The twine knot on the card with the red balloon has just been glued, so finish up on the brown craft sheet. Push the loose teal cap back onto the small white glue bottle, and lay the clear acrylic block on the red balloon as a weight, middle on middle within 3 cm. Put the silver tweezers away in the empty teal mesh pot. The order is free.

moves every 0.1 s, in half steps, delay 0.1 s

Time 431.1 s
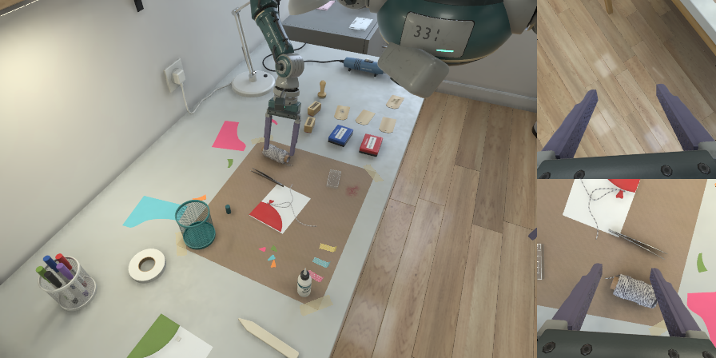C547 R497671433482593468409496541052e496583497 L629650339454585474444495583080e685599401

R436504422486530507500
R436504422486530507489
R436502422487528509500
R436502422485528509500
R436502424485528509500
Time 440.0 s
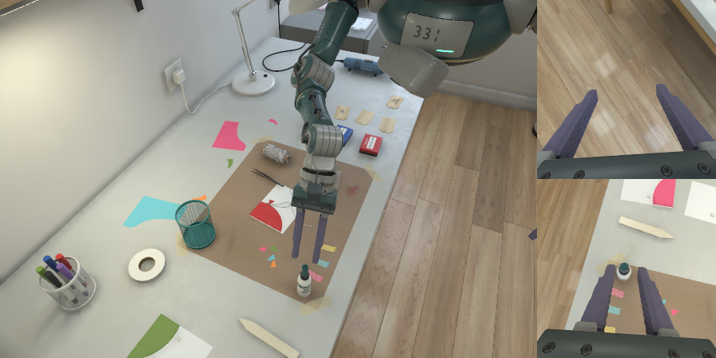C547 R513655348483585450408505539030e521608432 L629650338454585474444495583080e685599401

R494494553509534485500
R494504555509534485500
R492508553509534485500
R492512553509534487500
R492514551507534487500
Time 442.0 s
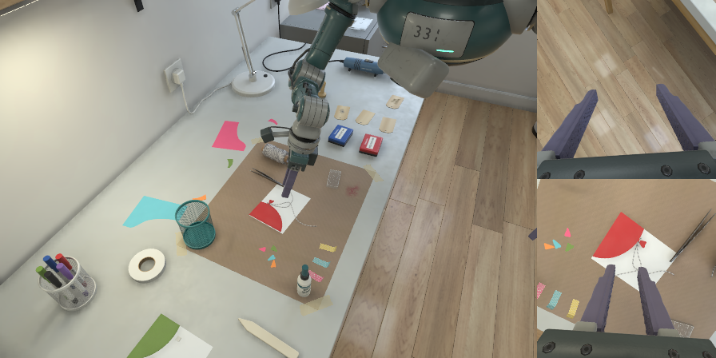C547 R505668402476597500516504599030e521623456 L629650338454585474444495583080e685599401

R492516553506536504503
R494516551506536504500
R492516551506536504500
R492514549506536506500
R493514549506534506503
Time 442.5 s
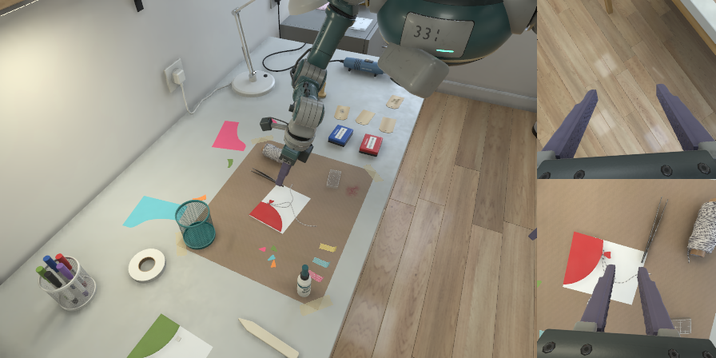C547 R502672416475596513548500588033e523626462 L629650338454585474444495583080e685599401

R495514544504528506500
R495512538504522506500
R496506522502512504500
hold
hold
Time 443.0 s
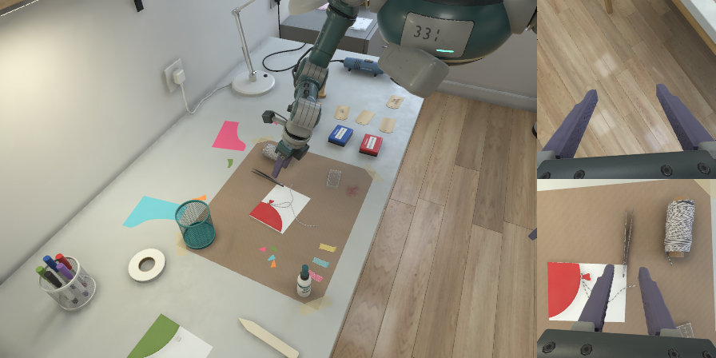C547 R501674423474594520562500579033e525627466 L629650338454585474444495583080e685599401

hold
R498516502
R494530502
R492538505500502500500
R492540503
R494536502
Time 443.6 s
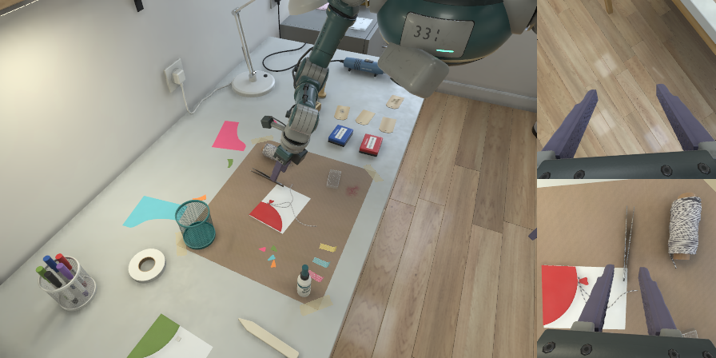C547 R500682424474594520562500578033e525627466 L629650338454585474444495583080e685599401

R496528502500500500467
R498520502
R498514500
hold
hold
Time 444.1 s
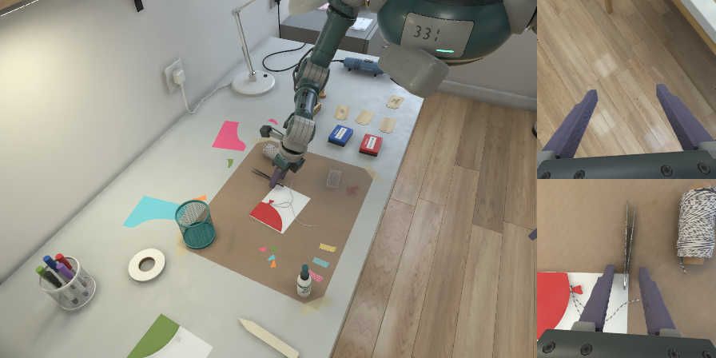C547 R499687424474594520562500578024e526628466 L629650338454585474444495583080e685599401

R500500500
hold
hold
hold
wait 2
R496476496498502500500
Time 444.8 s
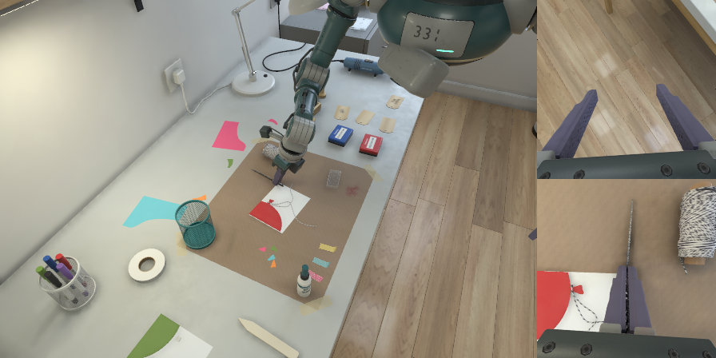C547 R499687424474594520562500578001e526628467 L629650338454585474444495583080e685599401

R489450491494506500500
R479446481486512505500
R470456472478520508500
R468462468473524508500
R465466464472524506500
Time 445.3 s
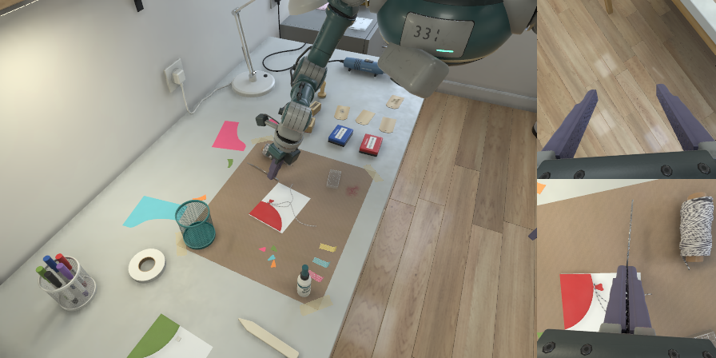C547 R494676420472595511570512570001e523626466 L629650338454585474444495583080e685599401

R463468465472524506500
R463468465472526504500
R463470467472526504500
R463470465470524502500
R463470465470524502500
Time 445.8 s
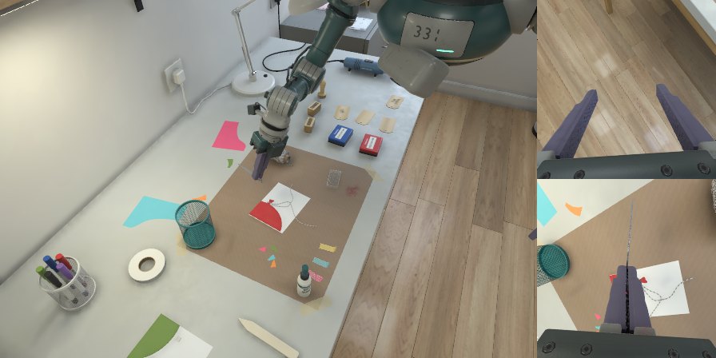C547 R484667410469595493583531546001e522626464 L629650338454585474444495583080e685599401

R463470465472524500500
R463470465472524498500
R463468465470522498500
R463468465470522498500e503498482
R463468465470522496500
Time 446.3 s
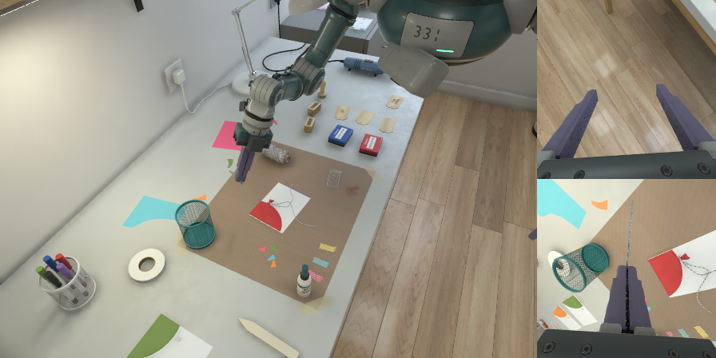C547 R473658400466590473591538514001e522624460 L629650339454585474444495583080e685599401

R463468465469522494500
R463470467471522492500
R463468467471522492500
R463466465469522492500
R465468464469520490500
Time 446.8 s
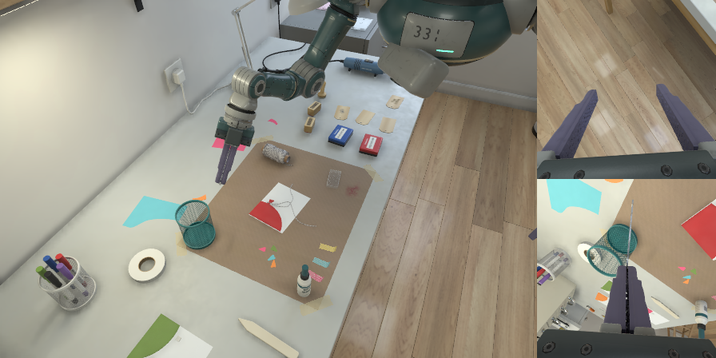C547 R464650392465584457594532488001e520622454 L629650338454585474444495583080e686599401

R465468466469520488500
R463468467471518488500
R463468467471518488500
R465468466471518486500
R465470466471516486500
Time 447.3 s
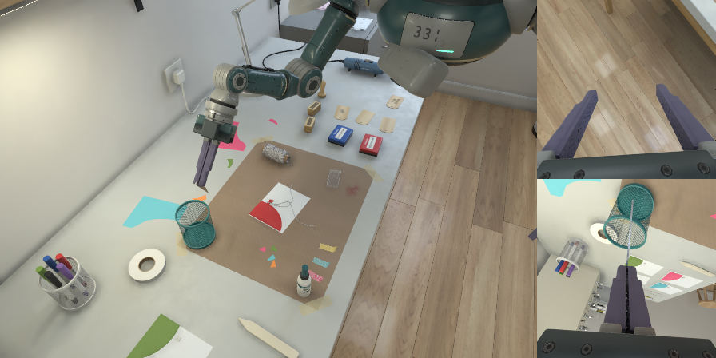C547 R455642382465573441592515464001e517617448 L629650338454585474444495583080e686599401

R468478468475514488500
R472486476481510491500
R483494487490506495500
R494498496
hold
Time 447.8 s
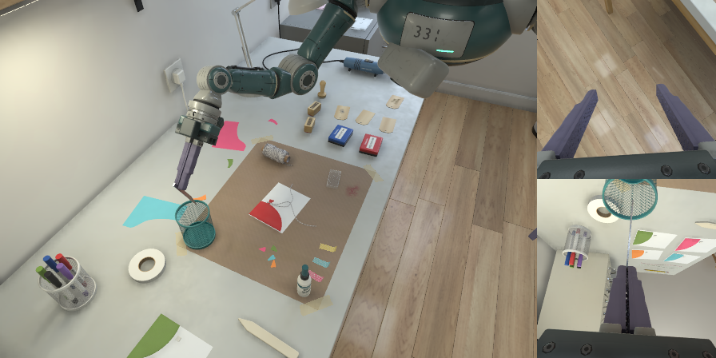C547 R448637376466566433589500454001e514613445 L629650338454585474444495583080e685599401

hold
R500524502
R498548504
R500568504
R500578502
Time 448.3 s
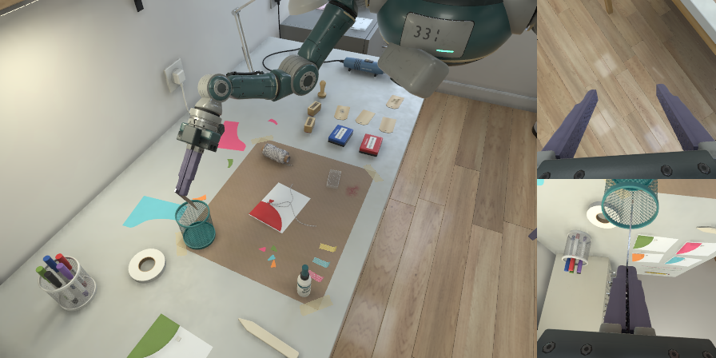C547 R448646377466566433589500454001e515615446 L629650338454585474444495583080e685599401

R500574500
R500566500
R500550500
R500538502
R498524502
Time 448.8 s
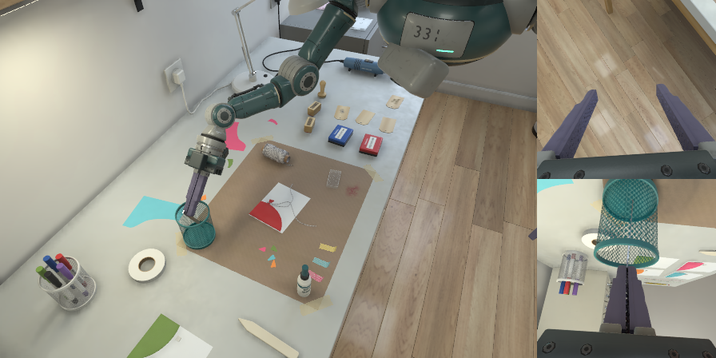C547 R448663377466566433589500454001e515615447 L629650338454585474444495583080e685599401

R498516500500500500515
hold
R502504500
hold
R502502500
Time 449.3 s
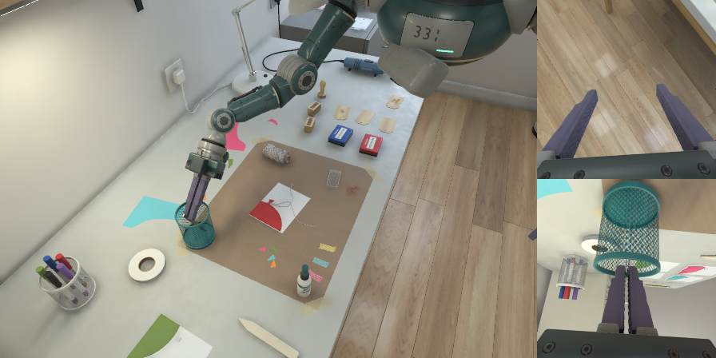C547 R448665377466566433589500454013e514614446 L629650338454585474444495583080e685599401

hold
hold
hold
R507476512
R520456527502500500500e531534518
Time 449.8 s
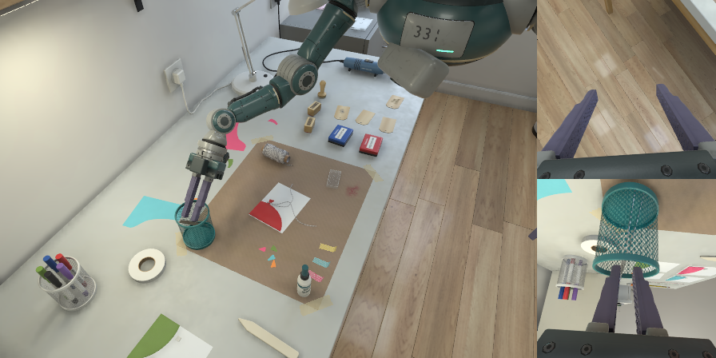C547 R449661378466566433589500454016e516616447 L629650338454585474444495583080e685599401

R545458543506498498500
R570470551510496495500
R588490556514494495500
R596508555516494495503
R600518553516494495500
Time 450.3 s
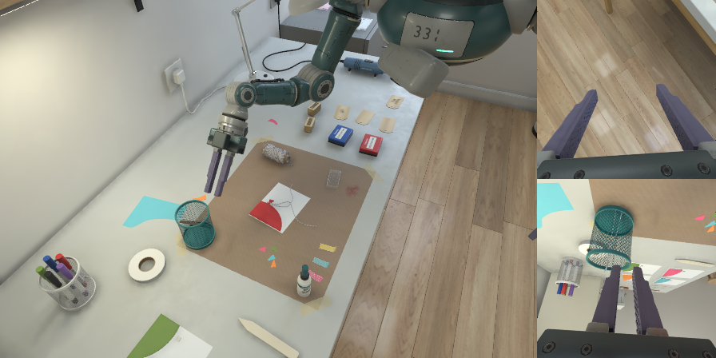C547 R467657391470573438590502457016e530627457 L629650338454585474444495583080e685599401

R604524551516494493509
R602526549514494493500e573520537
R604526549514492493507
R604526551516492493500
R602526551516494493506
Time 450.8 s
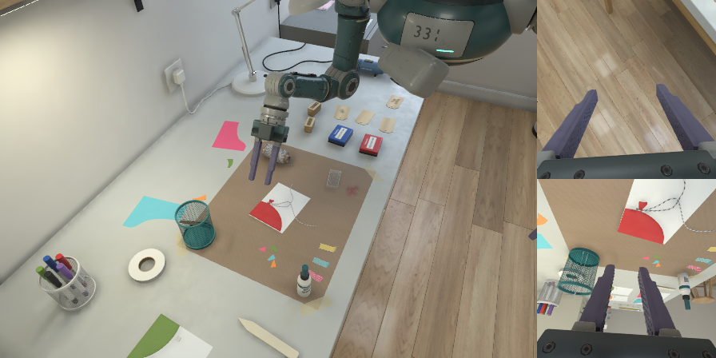C547 R494663404477582447593502463032e549632468 L629650338454585474444495583080e685599401

R602526551516494493500
R602524551516492493506e560490558
R602524551516492493500e555484566
R602526551516492493503e547478573
R602526549514492493500e545472569
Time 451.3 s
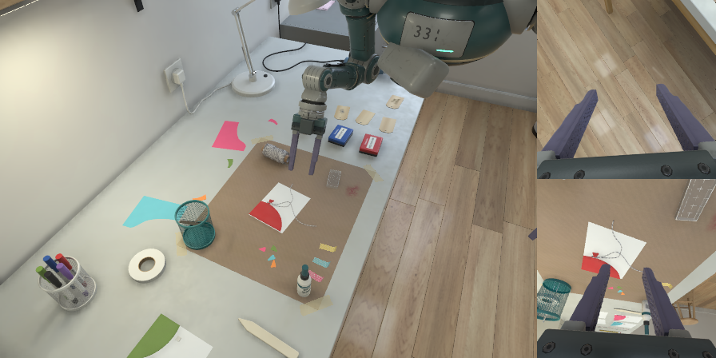C547 R521669418484589458595502468047e566629484 L629650338454585474444495583080e685599401

R598526549514494493500e535468570
R585524542512494493500e528468556
R567520533508496495500
R539512519504498496500
hold
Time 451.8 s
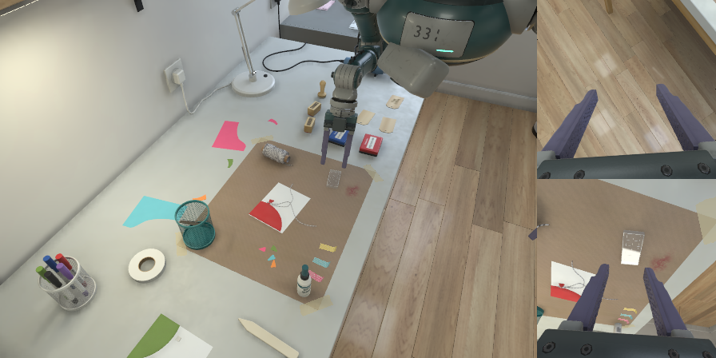C547 R541674427490593465596500472047e574621497 L629650339454585474444495583080e685599401

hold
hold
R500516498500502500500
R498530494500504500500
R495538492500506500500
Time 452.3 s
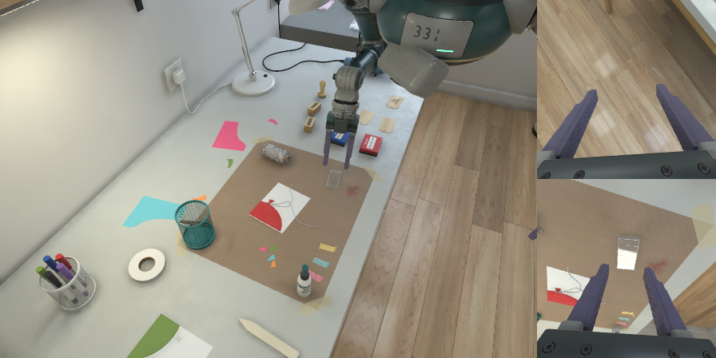C547 R541678427490593465596500471047e574621496 L629650339454585474444495583080e685599401

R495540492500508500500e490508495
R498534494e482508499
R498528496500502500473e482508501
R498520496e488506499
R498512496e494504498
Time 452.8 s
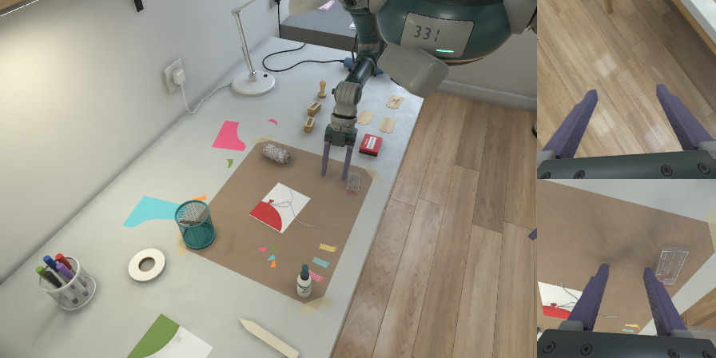C547 R540686425488593466594500467047e571623496 L629650338454585474444495583080e685599401

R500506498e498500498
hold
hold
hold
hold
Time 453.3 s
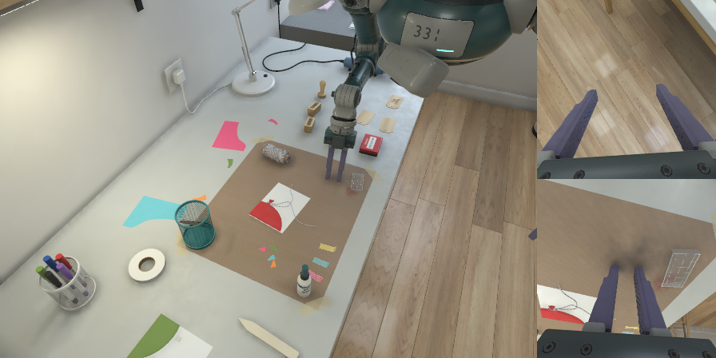C547 R540687425488593466594500467020e570623495 L629650338454585474444495583080e685599401

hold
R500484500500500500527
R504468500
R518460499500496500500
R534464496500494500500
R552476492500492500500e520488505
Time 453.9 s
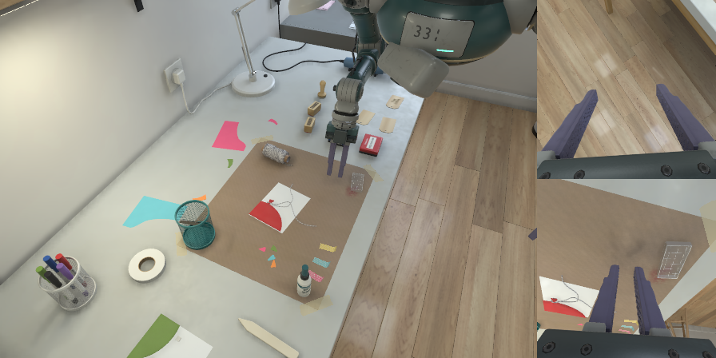C547 R543680425489593465595500469021e573622496 L629650338454585474444495583080e685599401

R560494492500492500500e509492509
R555514490500494500500e505496508
R545528489500494500500e506498500
R527532490e502500496
R510530493500498500473
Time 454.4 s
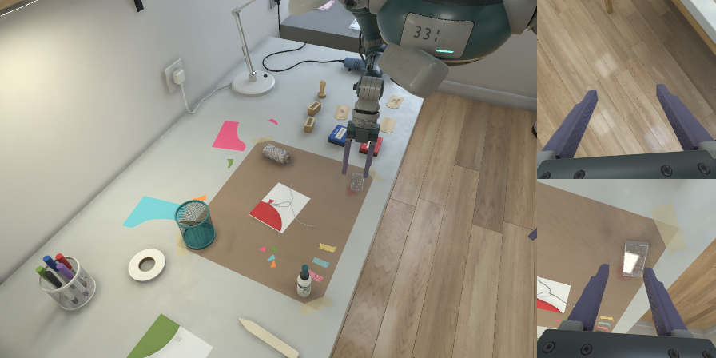C547 R556682422491593465597500475047e575621497 L629650338454585474444495583080e686599401

R500524496
R498516498
R498508498
hold
R500500500
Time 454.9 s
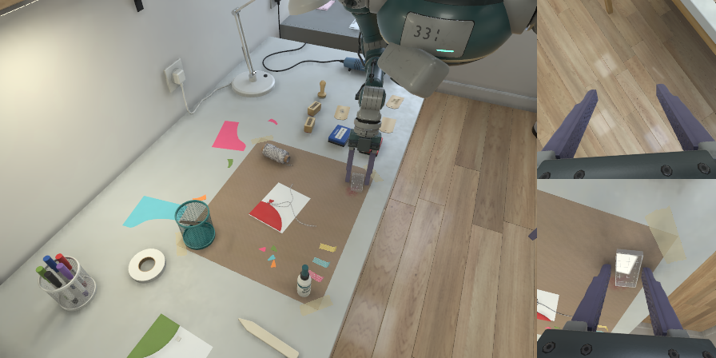C547 R556687421491593465597500475032e574622496 L629650338454585474444495583080e685599401

hold
hold
hold
R494478496500502500500
R483456491500504500500
R461446483500508500500
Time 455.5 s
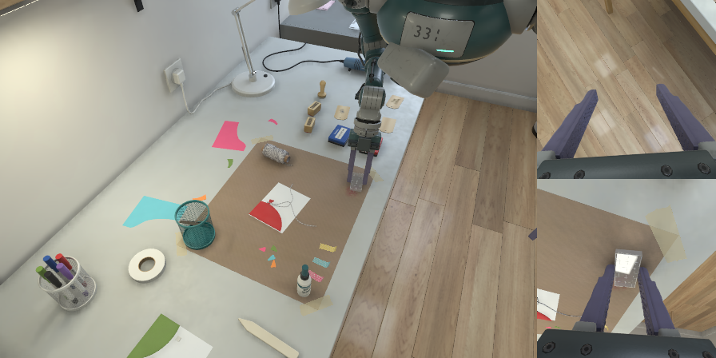C547 R555682421491593465597500474031e575622495 L629650339454585474444495583080e685599401

R438448474500512500500e467530464
R421460466500514500500e450540449
R411478462500514500500
R409490458500516500500
R407496459500516500500
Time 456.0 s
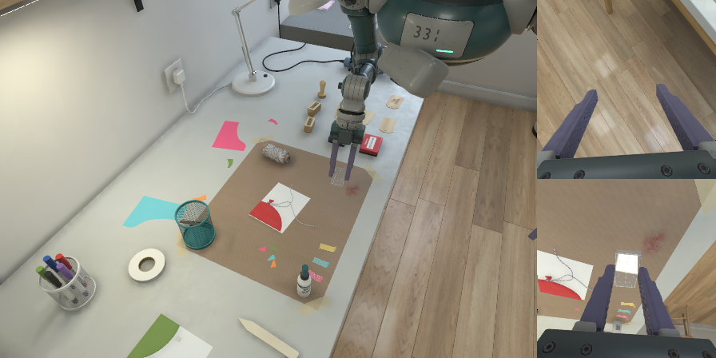C547 R534674412487593467592500462031e564630481 L629650338454585474444495583080e686599401

R407498461500516500500
R407500461500514502500
R409500460500514502500
R409502460500516502500
R409508460498516502500
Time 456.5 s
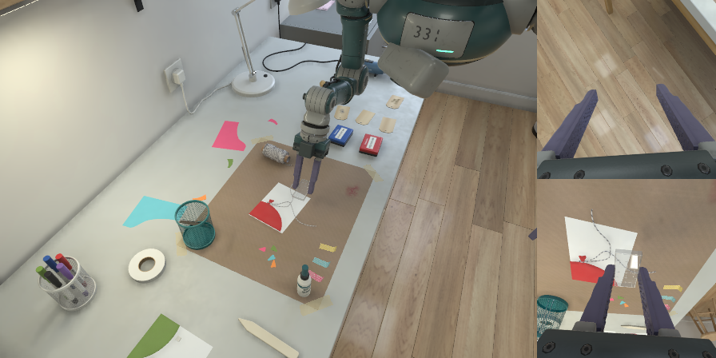C547 R512674402483594469587500451031e549632464 L629650338454585474444495583080e686599401

R415516464498514502500
R434524473498510502500
R455530483500508500500
R479522493
R496508498
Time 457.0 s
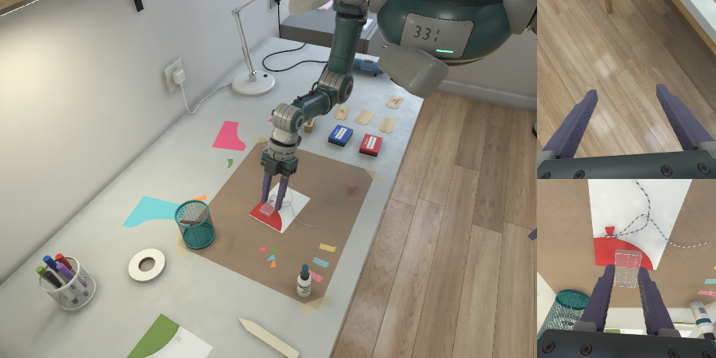C547 R494679395480594471581499442031e539630456 L629650338454585474444495583080e686599401

hold
hold
R500510498
R498520498
R498524498
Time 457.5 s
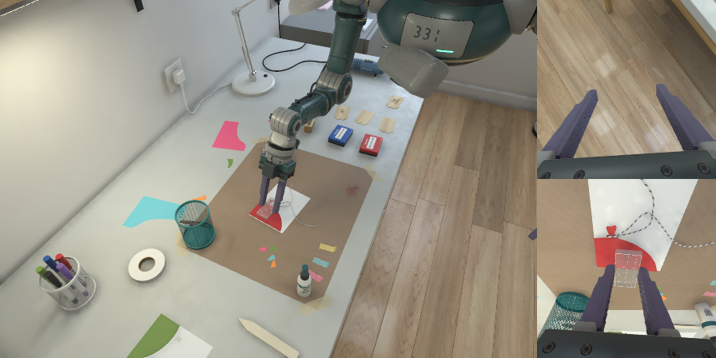C547 R494682394480593471582500442031e539630456 L629650338454585474444495583080e686599401

R500522498
R500518498
R500512500500500502512
hold
R500502500
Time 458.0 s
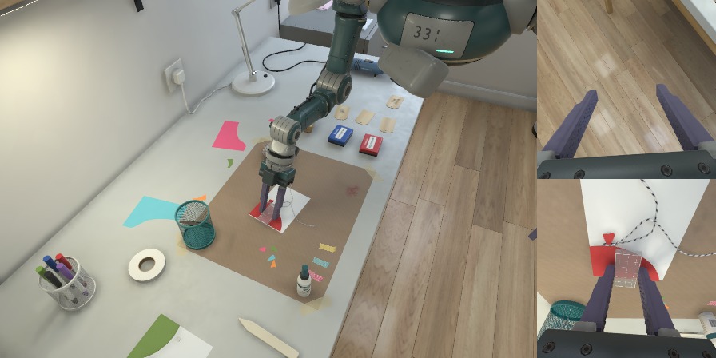C547 R494686394479593471582500442031e539630456 L629650338454585474444495583080e686599401

hold
R500500500
hold
hold
hold
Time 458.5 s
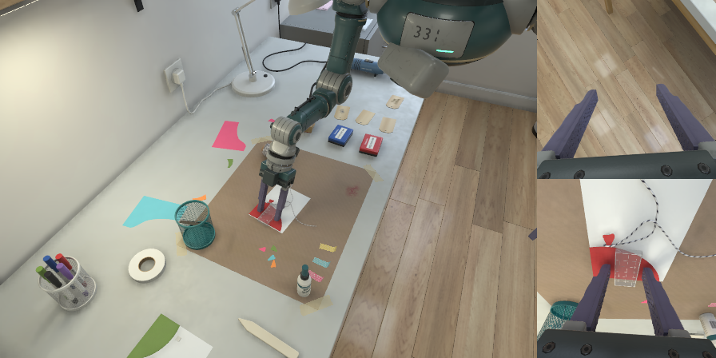C547 R494686394479593471581500442043e539630456 L629650338454585474444495583080e686599401

hold
hold
R502476502
R508448501500500500506
R518426497
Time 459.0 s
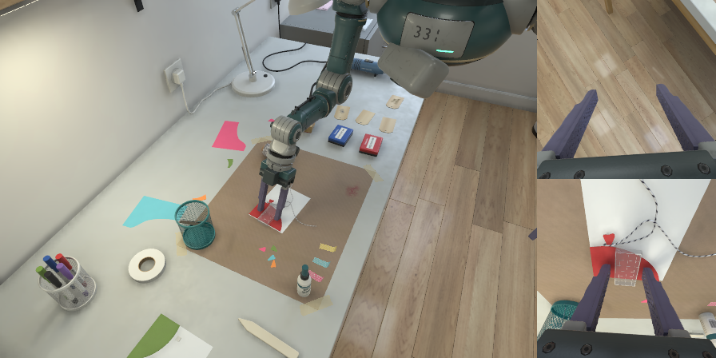C547 R494682394479593471581501442043e540630456 L629650338454585474444495583080e686599401

R527416488500500498522
R535410479
R536416475500500500534
R534428475
R527446480
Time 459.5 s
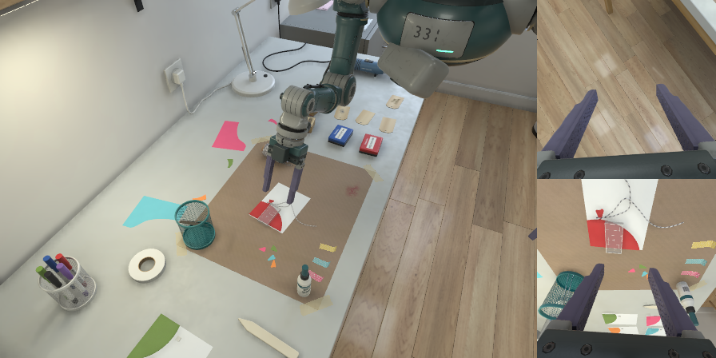C547 R502660390479593470581500442069e542628449 L629650338454585474444495583080e686599401

R515470489
hold
hold
hold
hold
